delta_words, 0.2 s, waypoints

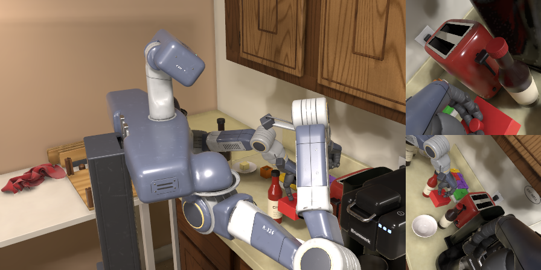R 238 555 1009, 0 100 0, 45 0 89, 22, tips 15 29 124, 24 65 125, 6 66 125, -10 40 66, -21 39 59. L 265 817 1371, -4 100 -2, -99 -5 -14, 10, tips 15 -34 124, 24 -60 125, 6 -60 124, -10 -43 56, -22 -42 51. Base. Camera 971, -2 39 92, 100 5 0

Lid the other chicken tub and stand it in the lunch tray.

R left 1 open 1t500500500i500499500r500500500l500500500 L right 33 up 6 away 40 tipright 1 close 10t501490497i499506498m500505498r500500500l501500500 B500500500
